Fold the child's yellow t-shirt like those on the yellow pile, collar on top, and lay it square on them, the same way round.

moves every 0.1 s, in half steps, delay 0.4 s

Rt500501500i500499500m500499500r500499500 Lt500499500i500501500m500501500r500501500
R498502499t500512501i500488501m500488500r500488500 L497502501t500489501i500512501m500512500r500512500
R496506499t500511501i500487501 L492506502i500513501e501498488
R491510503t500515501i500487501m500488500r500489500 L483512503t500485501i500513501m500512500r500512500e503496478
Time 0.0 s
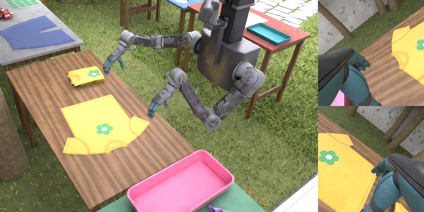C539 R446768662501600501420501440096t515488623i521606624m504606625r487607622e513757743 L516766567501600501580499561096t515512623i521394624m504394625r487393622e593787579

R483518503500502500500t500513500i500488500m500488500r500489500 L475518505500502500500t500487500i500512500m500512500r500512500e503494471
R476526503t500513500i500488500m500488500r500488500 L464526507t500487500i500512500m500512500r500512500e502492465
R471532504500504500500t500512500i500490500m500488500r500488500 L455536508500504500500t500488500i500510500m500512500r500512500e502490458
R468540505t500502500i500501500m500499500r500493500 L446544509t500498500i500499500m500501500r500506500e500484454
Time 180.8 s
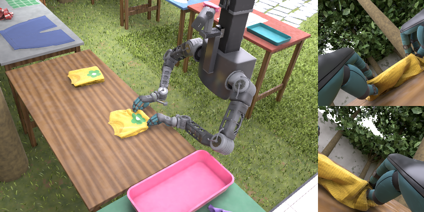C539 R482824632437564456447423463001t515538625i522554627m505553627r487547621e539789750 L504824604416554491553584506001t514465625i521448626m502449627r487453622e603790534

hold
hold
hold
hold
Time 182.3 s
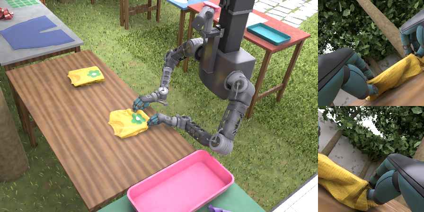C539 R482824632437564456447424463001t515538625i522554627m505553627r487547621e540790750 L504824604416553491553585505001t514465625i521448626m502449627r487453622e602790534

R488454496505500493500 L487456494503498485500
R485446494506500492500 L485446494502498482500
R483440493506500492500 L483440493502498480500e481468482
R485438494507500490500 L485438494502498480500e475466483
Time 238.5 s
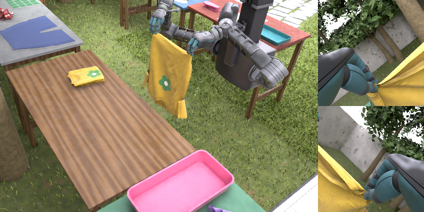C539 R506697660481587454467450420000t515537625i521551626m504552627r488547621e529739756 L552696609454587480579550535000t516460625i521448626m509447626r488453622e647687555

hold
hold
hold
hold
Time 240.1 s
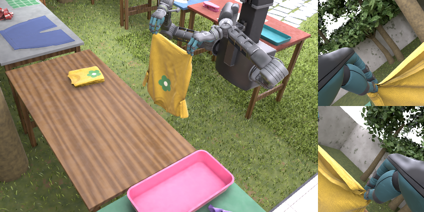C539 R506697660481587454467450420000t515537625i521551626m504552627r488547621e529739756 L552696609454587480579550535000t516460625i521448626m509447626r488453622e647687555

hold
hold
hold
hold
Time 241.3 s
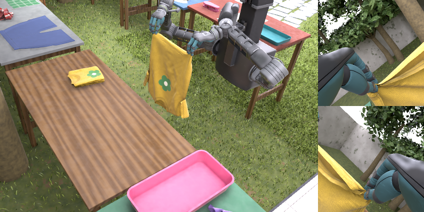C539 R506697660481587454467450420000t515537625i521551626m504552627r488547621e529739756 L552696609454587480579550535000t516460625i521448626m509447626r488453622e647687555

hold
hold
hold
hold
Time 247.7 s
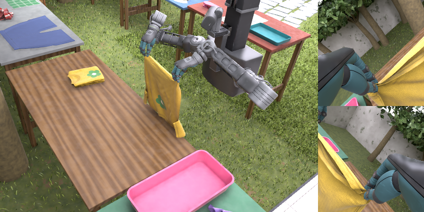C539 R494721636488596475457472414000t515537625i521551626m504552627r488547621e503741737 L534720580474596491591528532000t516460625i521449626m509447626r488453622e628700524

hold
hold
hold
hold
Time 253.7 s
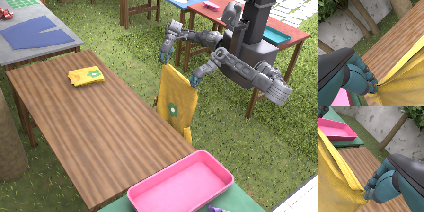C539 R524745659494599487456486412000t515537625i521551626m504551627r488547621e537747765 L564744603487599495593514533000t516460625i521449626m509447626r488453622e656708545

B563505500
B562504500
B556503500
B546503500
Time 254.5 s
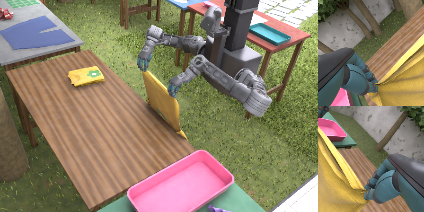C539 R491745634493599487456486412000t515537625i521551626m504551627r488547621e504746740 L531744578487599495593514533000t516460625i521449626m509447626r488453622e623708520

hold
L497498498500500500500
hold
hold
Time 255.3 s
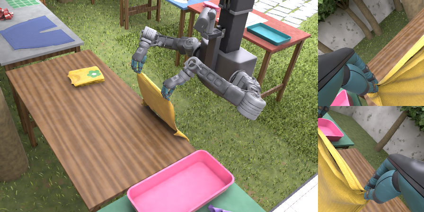C539 R485745629493599487456486412000t515537625i521551626m504551627r488547621e498746736 L525744574487599495593514533000t516460625i521449626m509447626r488453622e617708516

hold
hold
hold
hold
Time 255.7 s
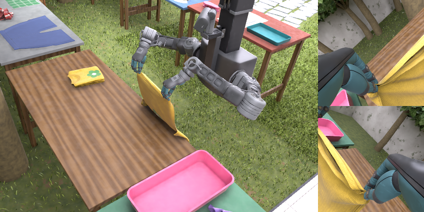C539 R485745629494599487456486412000t515537625i521551626m504551627r488547621e498746736 L525744574487599495594514533000t516460625i521449626m509447626r488453622e617708516

R497504498 L497504498
R492512494 L492512494
R485522487 L485522487
R476532481501500498500 L476532481501500498500
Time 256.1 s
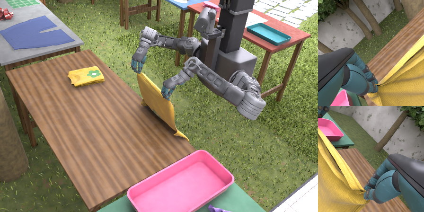C539 R485745629494599487456486412000t515537625i521551626m504551627r488547621e498746736 L525744574487599495594514533000t516460625i521449626m509447626r488453622e617708516

R468546473 L468544473
R458556469503500499500 L461556468501500498500
R455560467503500499500 L457560468501500498500
R453562465 L455562467e482526498
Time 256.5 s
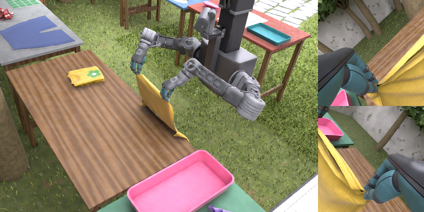C539 R484748628493599487456486412000t515537625i521551626m504551627r488547621e498747735 L524747572487599495594514533000t516460625i521449626m509447626r488453622e616710515

R454564464503500499500 L454564464501500498500e484524499
R456564465 L456564462501500498500
R456564465 L456564465501500498500
R455564467500502500500 L455564467
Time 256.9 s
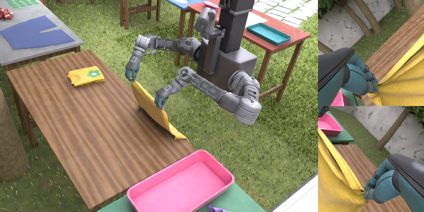C539 R476758622495599489455488411000t515537625i521551626m504551627r488547621e497752731 L516757567489599496594512533000t516460625i521449626m509447626r488453622e613715514

R455566467 L455566467500500500500
R455564467502500501500 L456566465
R455564467 L456564465501500498500e473522508
R456564465 L456564465
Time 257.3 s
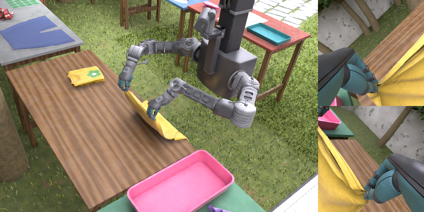C539 R467771615495599491456490411000t515537625i521551626m504551627r488547621e495758725 L507770559490599497594510533000t516460625i521449626m509447626r488453622e609721514

R454564464500500500500 L456562465
R454564464 L456566465500500500500
R453564465 L454562464
R455562467 L453562465
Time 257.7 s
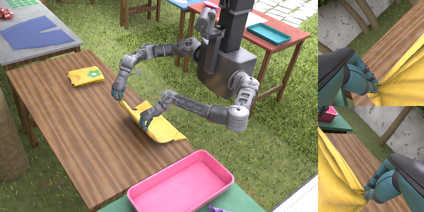C539 R458785608496600492455491411000t515537625i521551626m504551627r488547621e495764718 L498784553491600497594509533000t516460625i521449626m509447626r488453622e604727515

R455560467 L456560465e466528518
R457556468e497508452 L458558466e468524519
R462548471500502500500 L463546469
R470536477 L470538477
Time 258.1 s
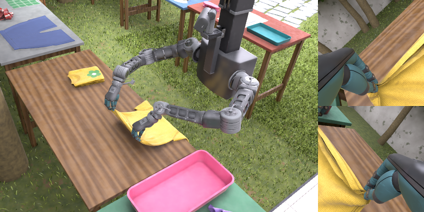C539 R448798601496600492455491411000t515537625i521551626m504551627r488547621e494769709 L488798546492600498594508533000t516460625i521449626m509447626r488453622e598734518

R480528486 L480526484
R488516492 L490516490
R493506495 L493506495
hold
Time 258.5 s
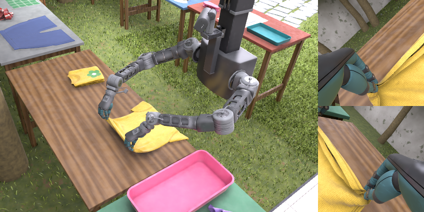C539 R440810594496600492455491411000t515537625i521551626m504551627r488547621e494771699 L480809539492600497594508533000t516460625i521449626m509447626r488453622e592739522

hold
hold
hold
hold
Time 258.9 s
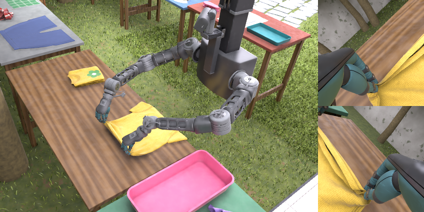C539 R437814592497600492455491411000t515537625i521551626m504551627r488547621e494772695 L477813537492600498594508533000t516460625i521449626m509447626r488453622e589742523

L503500499
hold
hold
hold
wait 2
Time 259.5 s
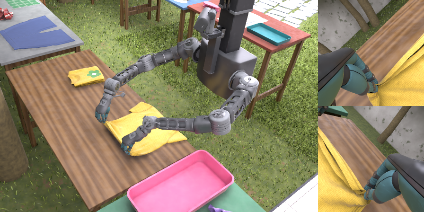C539 R436814592496600492455491411000t515537625i521551626m504551627r488547621e494772695 L477813537492600497594509533000t516460625i521449626m509447626r488453622e589742523

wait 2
R497502498 L497504498
R495506497 L493506495
R488512492 L487512491499500502500
R484518489499500502500 L481516485
R480520484 L478520480499500502500
R478522482499500502500 L474522477499500502500
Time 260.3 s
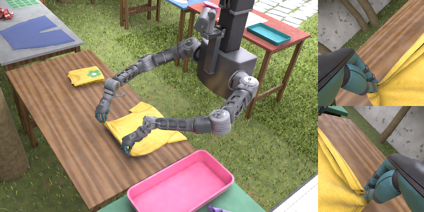C539 R436814592496600492455491411000t515537625i521551626m504551627r488547621e494772695 L477814536492600497594509533000t516460625i521449626m509447626r488453622e589742523

R475522480496500502500 L471522478
R474522482 L471522475498500503500
R474518482 L470520477
R475516480499500502500 L470520477499500504500
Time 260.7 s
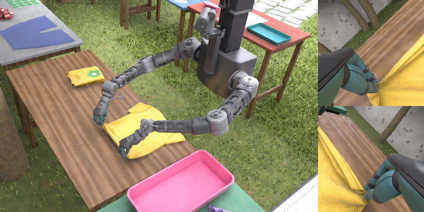C539 R433818589496600491455490411000t515537625i521551626m504551627r488547621e495772691 L473817533491600497594510533000t516460625i521449626m509447626r488453622e587744525

R473516479496500502500 L468514476499500504500e472512527
R473516479496500502500 L469516474498500503500
R474514482496500502500 L470512477497500505500
R477508484496500502500 L475512480
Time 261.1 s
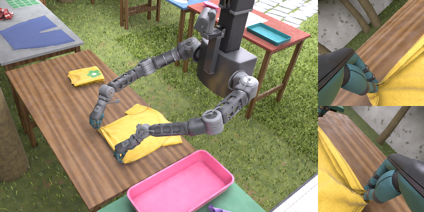C539 R428822585495599490455489411000t515537625i521551626m504551627r488547621e495772684 L467822529489599496594511532000t516460625i521449626m509447626r488453622e582748530

R484508489 L483506486499500504500
R491504492499500502500 L488504492
hold
L498502499
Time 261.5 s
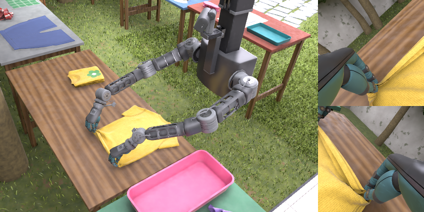C539 R422825581494599487455486412000t515537625i521551626m504551627r488547621e496771675 L460825524486599495593514532000t516460625i521449626m509447626r488453622e577752536

hold
hold
hold
L499500494t505457474i497526486m496514492r500499500
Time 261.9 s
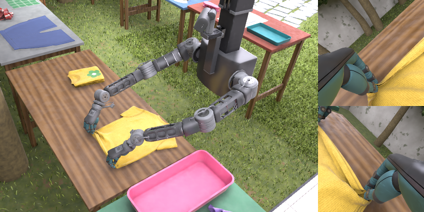C539 R421826580493599486455484412000t515537625i521551626m504551627r488547621e497769670 L458826523485599495593516532000t516460625i521449626m509447626r488453622e574754539

L500500490t503472486i498513494m496506496r499493501
L503500485t500499497i500493500m495491499r499482502
L504500483t499515499i500488499m497486500r499481501
L507498483t500518499i501484499m498484499r501488499
L507498486t500519501i501484499m499489500r501492498
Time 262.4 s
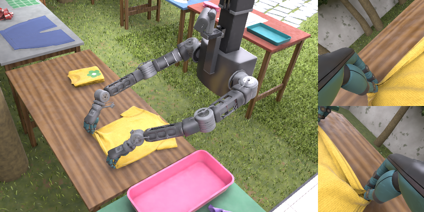C539 R421826580493599486455484412000t515537625i521551626m504551627r488547621e497769670 L458826522485599495593516532000t516460625i521449626m509447626r488453622e574754539

L506498487t500507500i500492500m499496500
L506498487
L509498487t500498500
L509498487i500501500
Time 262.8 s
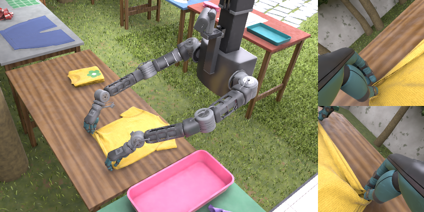C539 R421826580493599486455484412000t515537625i521551626m504551627r488547621e497769670 L459826519485599495593516533018t515470624i521438625m505435625r487435623e575754539

L509496487
L507496490
hold
L503500499
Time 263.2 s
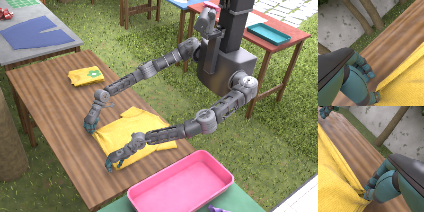C539 R420826580493599486455484412000t515537625i521551626m504551627r488547621e497769670 L461825516485599495593516532031t515477624i521430625m504430625r487431621e577754537

hold
hold
L500496500t500502500i500498500m500498500r500498500
L502490501500502500500
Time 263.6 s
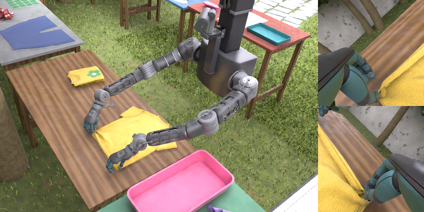C539 R421826580493599486455484412000t515537625i521551626m504551627r488547621e497769670 L462825514485599495593516532030t515476624i521430625m504431625r487430621e578754535

L505480503500504500500r500498500
L510470507501506498500e514474480
L512458511499508497500
L516452511499508497500
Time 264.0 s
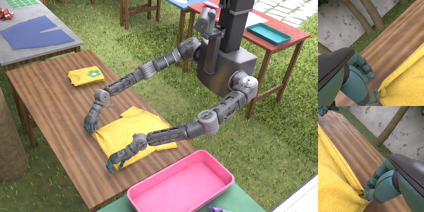C539 R421826580493599486455484412000t515537625i521551626m504551627r488547621e497769670 L462825514485599495593516532030t515476624i521430625m504430625r487430621e578754535

L522454518501510498500
L526460523501514498500
L531470533501518498500
L536480547501522498500
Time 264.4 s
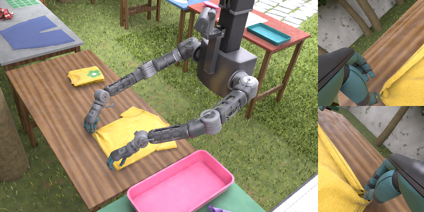C539 R421826580493599486455484412000t515537625i521551626m504551627r488547621e497769670 L464819515486599496595515529034t515478624i521428625m504429625r487428621e581749531

L540486562501524498500
L541488574500526500500e536484476
L541490589500526500500e531484480
L540492598503526499500e522486486
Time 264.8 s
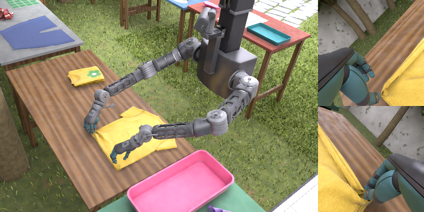C539 R421826580493599486455484412000t515537625i521551626m504551627r488547621e497769670 L469810520486599497597514520034t515478624i521428625m504429625r487428621e588744525

L537494605503526499500
L533492610500526500500
L529496612500526500500
L525494612501526498500
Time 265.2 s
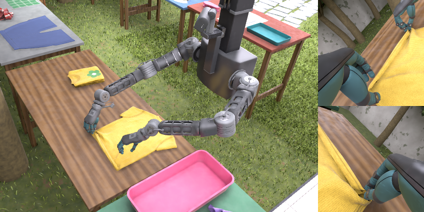C539 R421826580493599486455484412000t515537625i521551626m504551627r488547621e497769670 L477807534486599499599514502034t515478624i521428625m504429625r487428621e595741520

L520496608501526498500e478496511
L515498605501526498500e473496515
L510500602501524498500e468500519
L506500597500522500500e462498523
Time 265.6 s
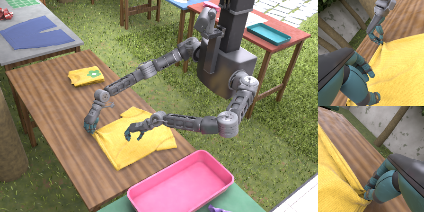C539 R421826580493599486455484412000t515537625i521551626m504551627r488547621e497769670 L484806557486599502598515484034t515478624i521428625m504429625r487428621e597740518

L499504597498522499500
L492504599499522497500
L486506602499520497500
R498500499 L482510604499520497500
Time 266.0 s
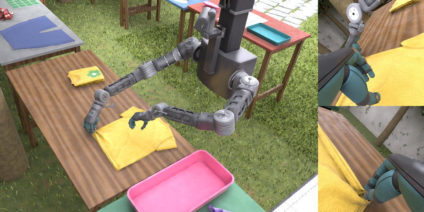C539 R421826580493599486455484412000t515537625i521551626m504551627r488547621e497769670 L488805579487599505593514467034t515478624i521428625m504429625r487428621e592740521

L479512605498520499500e440508558
R500500500 L477514603498520499500e441508564
L476516602498518499500e441510571
L474520598499518497500e446520575
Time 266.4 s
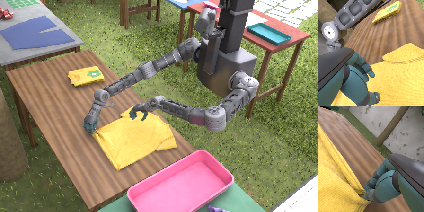C539 R420826580493599486455484412000t515537625i521551626m504551627r488547621e497770670 L487806599489599506587512453034t515478624i521428625m504429625r487428621e582741529

L476520591498518499500e457522570
L477520579500518500500e467536565
L481520567500516500500e478546557
L483522556498514499500e484550555
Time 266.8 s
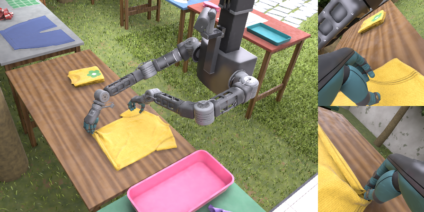C539 R420826580493599486455484412000t515537625i521551626m504551627r488547621e497769670 L483809621492599506580510441034t515478624i521428625m504429625r487428621e570743542

L487530544498510499500e492550548
L489534534498508499500e497550544
L491534523498506499500e498544538
L494528520e498530530
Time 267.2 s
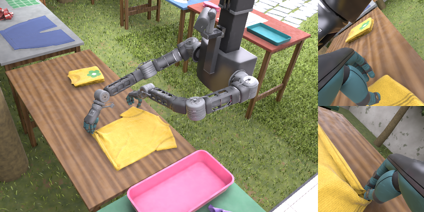C539 R420826580493599486455484412000t515537625i521551626m504551627r488547621e497769670 L479813638493600506572509432034t515478624i521428625m504429625r487428621e563750556

L495520514500502500500
L497512508
hold
L500502500
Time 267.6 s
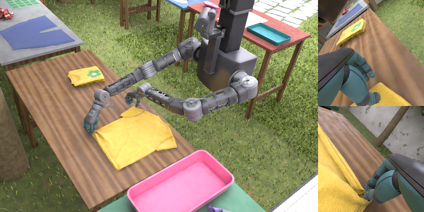C539 R420826580493599486455484412000t515537625i521551626m504551627r488547621e497769670 L477820645495600505568507427034t515478624i521428625m504429625r487428621e562760565

hold
hold
L500504500
L500508500498500499500
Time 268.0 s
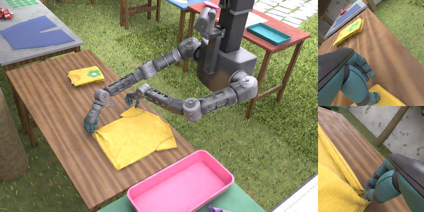C539 R420826580493599486455484412000t515537625i521551626m504551627r488547621e497769670 L476823647495600505567507426034t515478624i521428625m504429625r487428621e562762568

L500514500497500498500
L499518502497502498500
L499520502497502498500
L498520499495500497500
L500516500
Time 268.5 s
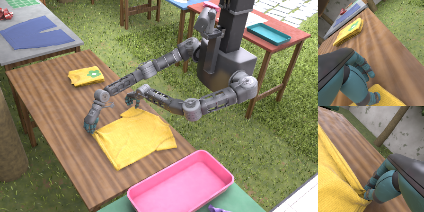C539 R420826580493599486455484412000t515537625i521551626m504551627r488547621e497769670 L476823647496600505567507426034t515478624i521428625m504429625r487428621e562762569

L500510500
L500506500499500497500
hold
L500506500500500500500
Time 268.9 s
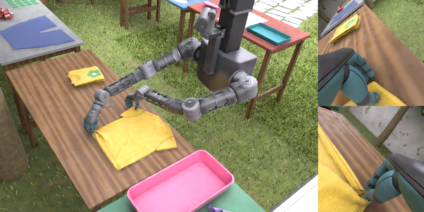C539 R420826580493599486455484412000t515537625i521551626m504551627r488547621e497769670 L476827647498600502567503426034t515478624i521428625m504429625r487428621e561763571

Lt500500501
hold
Lt500495501i500504501m500505500r500505500
L502506497t500494500i500504500
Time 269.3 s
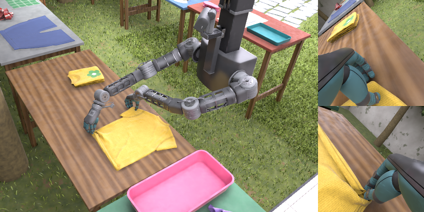C539 R420826580493599486455484412000t515537625i521551626m504551627r488547621e497769670 L476828647499600501567501426034t515478624i521428625m504429625r487428621e561763573

L505506496t500493500i500505500m500505500r500505500
L506508495t500492500i500507500m500505500r500505500
L506508495t500493499i500505500m500505500r500505500
L505508493t501493499i500506500m500506500r500505500
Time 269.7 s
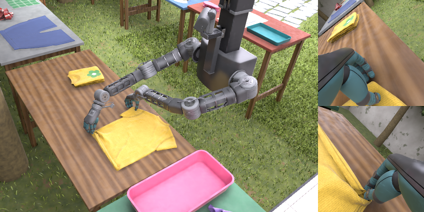C539 R420826580493599486455484412000t515537625i521551626m504551627r488547621e497769670 L476828647499600501567501426034t515478625i521429625m504429625r487429622e561763573

L503508495t501492500i500506500m500506500r500505500
L505506496t500495500i500506500m500506500r500505500e508518496
L505506496t501500500i500506500m500506500r500505500e511522495
L505508496t500502499i500507499m500506499r500505500
